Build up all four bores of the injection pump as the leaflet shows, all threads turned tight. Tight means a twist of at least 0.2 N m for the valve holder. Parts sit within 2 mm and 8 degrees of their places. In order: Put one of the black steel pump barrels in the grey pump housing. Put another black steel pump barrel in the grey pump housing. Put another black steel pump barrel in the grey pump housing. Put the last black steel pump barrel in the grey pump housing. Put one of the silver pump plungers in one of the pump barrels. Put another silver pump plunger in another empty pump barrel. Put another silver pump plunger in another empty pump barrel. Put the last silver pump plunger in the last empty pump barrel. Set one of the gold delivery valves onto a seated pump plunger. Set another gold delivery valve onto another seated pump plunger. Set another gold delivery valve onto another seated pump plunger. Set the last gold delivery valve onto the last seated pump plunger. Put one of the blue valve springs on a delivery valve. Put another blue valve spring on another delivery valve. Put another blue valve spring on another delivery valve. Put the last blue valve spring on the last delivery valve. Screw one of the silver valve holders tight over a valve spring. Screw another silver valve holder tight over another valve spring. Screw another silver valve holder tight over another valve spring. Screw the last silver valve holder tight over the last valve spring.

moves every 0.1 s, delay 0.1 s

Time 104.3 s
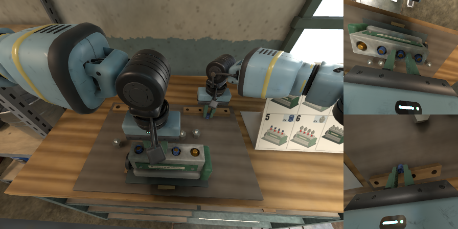C549 R537612345501600500400501504016e586539289 L488586291499600500400499503028e411525293 E503548

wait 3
R499484497 L499487501
R497468492 L495475502
R493459482 L483470507e484484490
R488461470 L471471512e471488486
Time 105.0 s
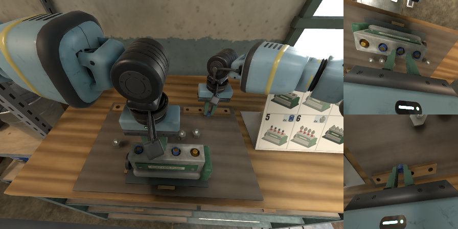C549 R536603342501600501400501504016e589533288 L486579291500600500400500503028e407521291 E503548

R483464462e510473492 L462476515e464494483
R482469458 L457484517e462499481
R482474455 L456490518
R481477453 L458493517
